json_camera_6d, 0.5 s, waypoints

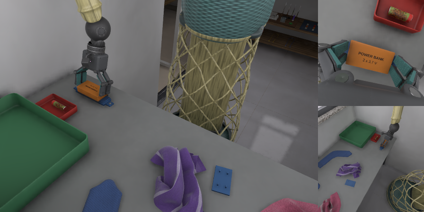R -258 -66 990, -20 88 43, -84 -38 39, 112. Camera 626, 6 -77 -63
{"arm": {"position": [-0.258, -0.066, 0.990], "rotation": [-0.501, 0.280, -0.819, -0.841, -0.379, 0.386], "gripper": 0.112}}

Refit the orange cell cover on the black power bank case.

{"arm": {"position": [-0.245, -0.128, 0.954], "rotation": [-0.501, 0.281, -0.819, -0.841, -0.384, 0.382], "gripper": 0.112}}
